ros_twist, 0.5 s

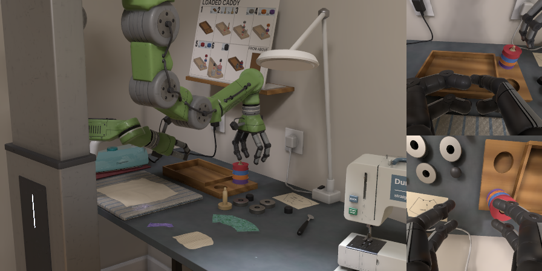R 547 -151 125, 3 -1 -100, 4 100 -1, 56, tips 18 -36 147, 18 36 147, -18 36 146, -18 -36 146. L 428 39 129, 89 -8 -44, -9 -100 0, 0, tips 0 0 147, 18 -11 108, -18 -11 108, -18 11 108. Base. Camera -906 -1354 665, 69 68 -24, 70 -71 0

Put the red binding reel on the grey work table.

right_twist: {linear: {x: 0.025, y: 0.109, z: -0.010}, angular: {x: 0.02, y: 0.04, z: -0.20}}
right_gripper: {position: 0.057}
right_thumb: {thumb_x: 0.000, thumb_y: 0.000, thumb_z: 0.000}
right_index: {index_x: 0.000, index_y: 0.000, index_z: 0.000}
right_middle: {middle_x: 0.000, middle_y: 0.000, middle_z: 0.000}
right_ring: {ring_x: 0.000, ring_y: 0.000, ring_z: 0.000}
left_twist: {linear: {x: 0.000, y: 0.001, z: 0.000}, angular: {x: 0.00, y: 0.00, z: 0.00}}
left_gripper: {position: 0.000}
left_thumb: {thumb_x: 0.000, thumb_y: 0.000, thumb_z: 0.000}
left_index: {index_x: 0.000, index_y: 0.000, index_z: 0.000}
left_middle: {middle_x: 0.000, middle_y: 0.000, middle_z: 0.000}
left_ring: {ring_x: 0.000, ring_y: 0.000, ring_z: 0.000}
cmd_vel: {linear: {x: 0.000, y: 0.000}, angular: {z: 0.000}}
